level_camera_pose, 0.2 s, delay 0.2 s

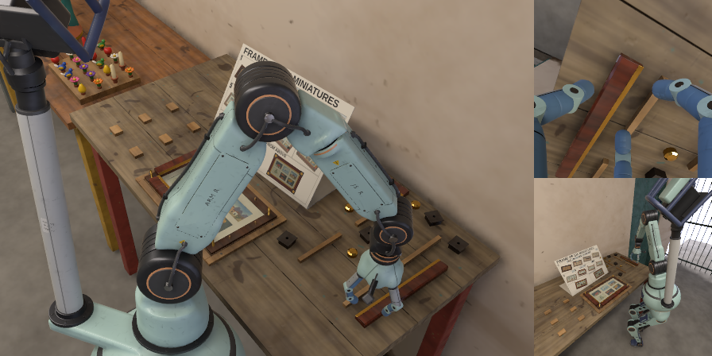R 244 1010 688, 0 100 1, -57 -1 82, 64, tips 0 -40 147, 35 20 147, -34 20 147. Base. Camera 1075, 1 69 72, 100 -1 0
R561752422500600501443499582064t500500500i500500500m500500500 B500500500

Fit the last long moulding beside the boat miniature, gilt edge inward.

R570756429500600501442499581064m500501500
